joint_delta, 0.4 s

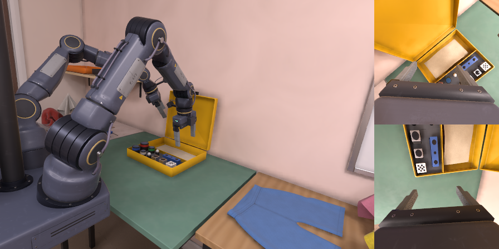R joints -20 38 -18 88 -14 47 -76, 558 -173 177, 18 0 -98, 98 0 18, 100. L joints -2 44 24 76 -44 43 -8, 653 57 247, 48 -23 -85, -67 -71 -19, 100. Torso joints 501. Base. Camera -195 -719 502, 78 56 -27, 60 -79 8

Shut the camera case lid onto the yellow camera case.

R517464482529516529452500 L427498431463462439673500 B500500500
